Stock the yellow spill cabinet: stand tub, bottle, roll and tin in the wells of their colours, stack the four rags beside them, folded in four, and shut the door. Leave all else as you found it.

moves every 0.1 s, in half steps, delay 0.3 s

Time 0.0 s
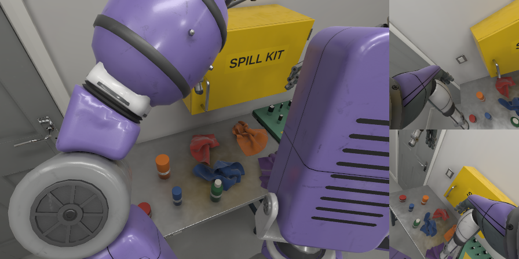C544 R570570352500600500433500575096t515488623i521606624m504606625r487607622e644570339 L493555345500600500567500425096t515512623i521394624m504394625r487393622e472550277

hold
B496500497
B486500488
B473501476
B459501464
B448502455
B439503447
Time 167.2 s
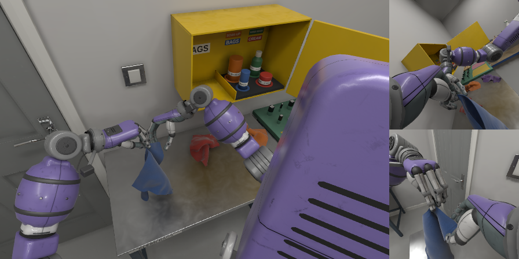C544 R471635368479584450408500538035t515521624i521571625m504571625r488571622e556633347 L463623357540587531431550448000t513454625i522448626m504455625r487453622e418634271

Rt499505500i500495500m500495500r500494500
Rt499505500i500495500m500495500r500494499
Rt500505500i500495500m500495500r500494499
Rt500505500i500495500m500495500r500494500
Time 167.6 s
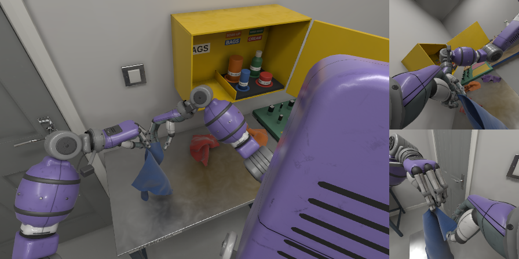C544 R471635368479584450408500538024t516526625i521565625m504565625r488564622e556633347 L463623357540587531431550448000t513454625i522448626m504455625r487453622e418634271

Rt500505500i500495500m500495500
Rt500505500i500495500m500495500r500495500
Rt500505500i500494500m500495500r500495500
Rt500505500i500494500m500495500
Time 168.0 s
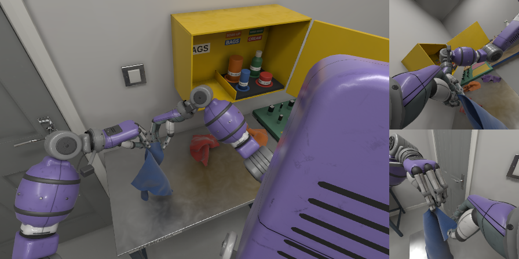C544 R471635368479584450408500538012t515532625i521559626m504559625r488556622e556633347 L463623357540587531431550448000t513454625i522448626m504455625r487453622e418634271

Rt500505500i500494500m500495500r500497500
Rt500505500i500494499m500495500r500495500
Rt500507500m500494500
Rt500509499
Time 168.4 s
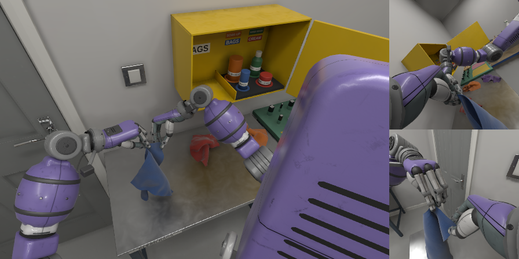C544 R471635368479584450408500538000t515537625i521553626m504553626r488551622e556633347 L463623357540587531431550448000t513454625i522448626m504455625r487453622e418634271

Rt501514495i499491496m500496497
Rt502530487i497481492m501491495
Rt505542477i496474487m501487492
Rt505543475i495473485
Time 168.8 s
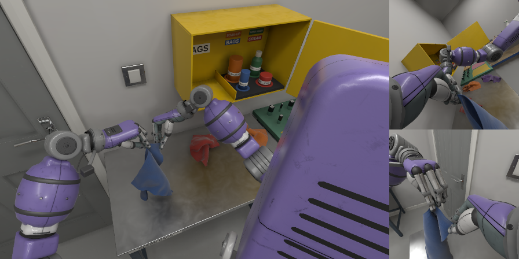C544 R471635368479584450408500538000t516538626i522552626m504550627r488547622e556633347 L463623357540587531431550448000t513454625i522448626m504455625r487453622e418634271

Ri495474486
Rt506540476
Rm500486492
hold
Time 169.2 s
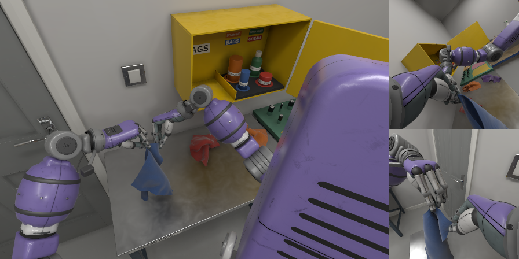C544 R471635368479584450408500538000t515542625i522549625m505550626r488547622e556633347 L463623357540587531431550448000t513454625i522448626m504455625r487453622e418634271

hold
hold
hold
hold
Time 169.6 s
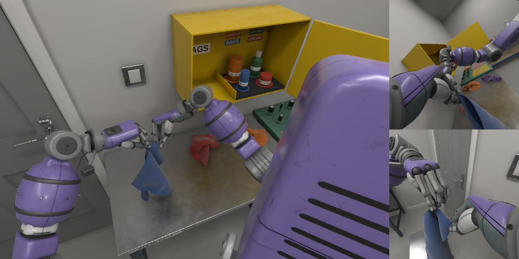C544 R471635368479584450408500538000t514542625i522549625m504550626r488547622e556633347 L463623357540587531431550448000t513454625i522448626m504455625r487453622e418634271

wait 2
Lt507462478i496525487m502509494
Lt505479490i498511495m500498499r500491501
Lt502510500i499491500m499481502r499479501
Lt502524500i499481500m500474501r499478500
Lt503527501i499478499m501478501r501485499
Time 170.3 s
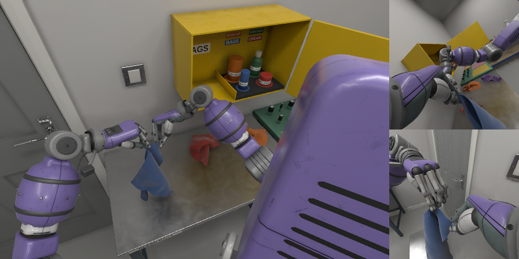C544 R471635368479584450408500538000t514542625i522549625m504550626r488547622e556633347 L463623357540587531431550448000t513454624i522447626m503454625r487451622e418634271

Lt501524500i499483499m502486500r501491499
Lt500510499i499493499m501495499r501494499
Lt500503500i500499500
Lt500499500
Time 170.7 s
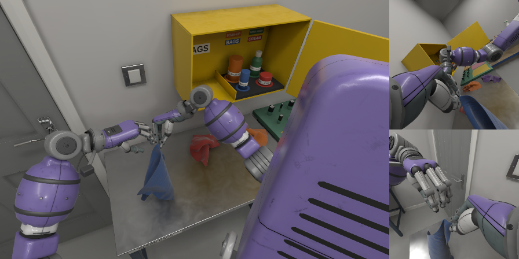C544 R471635368479584450408500538000t514542625i522549625m504550626r488547622e556633347 L463623357540586531431550448036t515478625i521426626m504428626r487429622e418634271

Li500501500
hold
hold
hold
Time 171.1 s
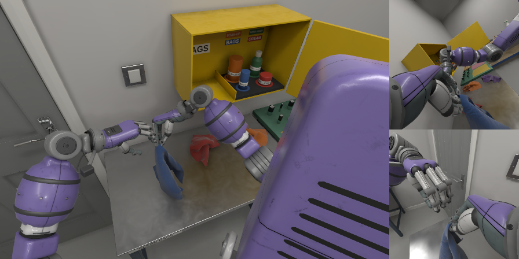C544 R471635368479584450408500538000t514542625i522549625m504550626r488547622e556633347 L463623357540587531431550448041t515481624i521425625m504426625r487425621e418634271

hold
hold
hold
hold
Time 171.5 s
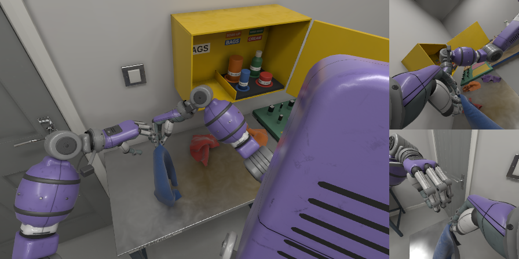C544 R471635368479584450408500538000t514542625i522549625m504550626r488547622e556633347 L463623357540587531431550448040t515481624i521425625m504426625r487425621e418634271

hold
hold
hold
hold
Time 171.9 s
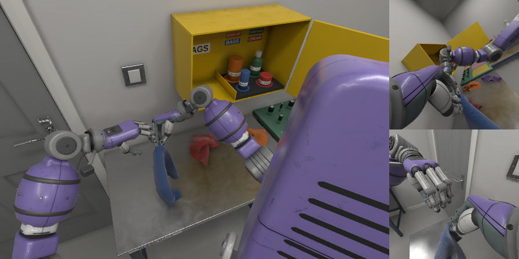C544 R471635368479584450408500538000t514542625i522549625m504550626r488547622e556633347 L463623357540587531431550448040t515481624i521425625m504426625r487425621e418634271

L486490493t500505500i500495500m500495500r500495500
L474480486t500510500i500490500m500489500r500490500
L466474482499498498500
R502498499 L469480482496494498500m500494500
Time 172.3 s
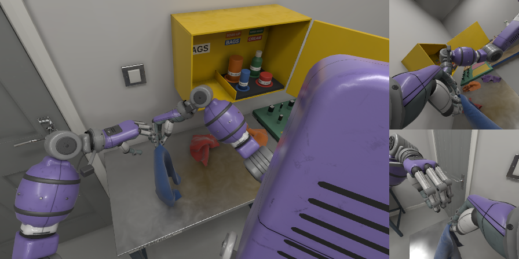C544 R471635368479584450408500538000t514542625i522549625m504550626r488547622e556633347 L462623356540587530431550448042t515481624i521425625m504425625r487424621e418633270

R504494499500506500500 L473488485494490494500
R510490501500512500500 L477496487492486491500
R513488501502516499500 L478504488487480487500
R513488501502516499500 L480510492484476484500
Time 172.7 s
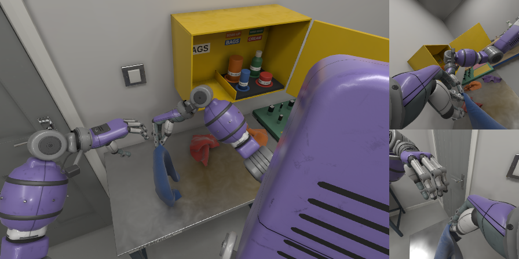C544 R472634368478584450408500540000t514543625i522549625m504550626r488547622e556633347 L456618353540586530434550444060t515490624i521416625m504416625r487415621e415631267

R510488501501516497500 L483516492484474484500
R511488502501516497500 L480518492483472482500
R512488499502514499500 L482518491482472483500e487496458
R512488499502514499500 L483516492482474483500
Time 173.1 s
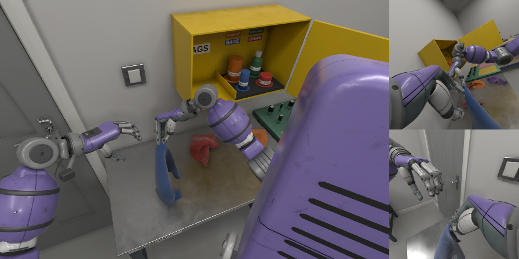C544 R474632368474585453413500550000t514543624i522549625m504549626r488547622e560634347 L452620351544585528449550430060t515491624i521416625m504416625r487415621e413632261

R512488499500514500500 L483516492483474482500
R513486501502516499500 L483518492483472482500
R512488499502516499500 L482518491484472484500
R510486501501516497500 L482516491484472484500
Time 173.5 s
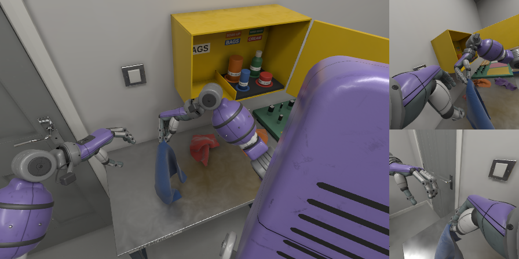C544 R476629369470585457419500559000t514543624i522549625m504549626r488547622e563635348 L448623349550583527470545416060t515491624i521416625m504416625r487415621e411632253

R510488501499514498500 L482518491483474482500
R510488501502514499500 L483518492482474483500
R513488501502516499500 L483518492482474483500
R512488499502516499500 L484516491483472482500
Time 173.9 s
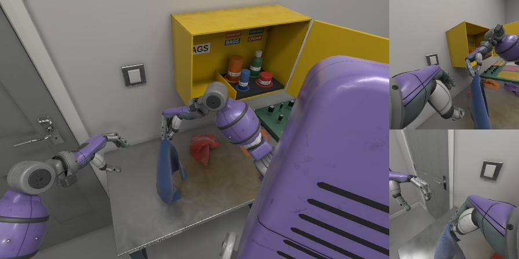C544 R478627369466586461426501567000t514543624i522549625m504549626r488547622e565635348 L445627347554580527493537407060t515491624i521416625m504416625r487415621e409630245

R512488499502516499500 L482518491483472482500
R512488499502516499500 L482518491482472483500
R512486499501516497500 L482518491482472483500
R512486499501514497500 L484518491484472484500
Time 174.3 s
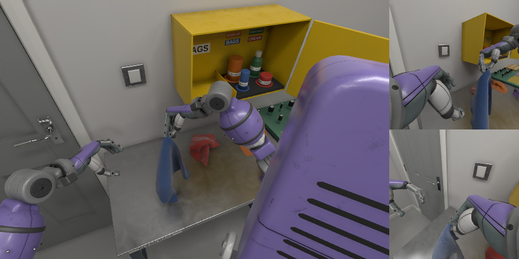C544 R481624369463586466434501575000t514543624i522549625m504549626r488547622e567634348 L442630346558576528515524404060t515491624i521416625m504416625r487415621e409628240

R510488501502514499500t507539477 L484520491486474483500
R511488502502516499500 L483524490488476482500
R511488502502516499500 L485534488493478478500
R512486499502516499500 L488544489499480477500
